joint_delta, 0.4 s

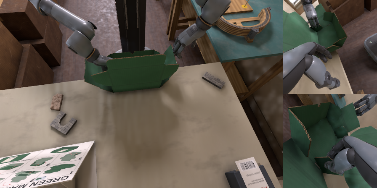R joints 21 64 -38 115 79 -46 -60, 536 -190 860, 39 -1 -92, 1 100 -1, 0, tips 17 39 123, 24 54 124, 6 52 124, -13 50 121. L joints 23 43 -19 118 70 -95 -33, 489 174 942, -3 20 -98, -15 97 20, 62, tips 17 -7 124, 27 -86 125, 6 -86 125, -16 -87 121. Torso joints 677. Base. Camera 986 -140 1520, -45 9 -89, 19 98 1

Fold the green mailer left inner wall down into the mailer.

R501496497493503499497500t505519493i499491496m500496498r500496498 L636477392475497447579501t500500500i500500500m500500500r500500500
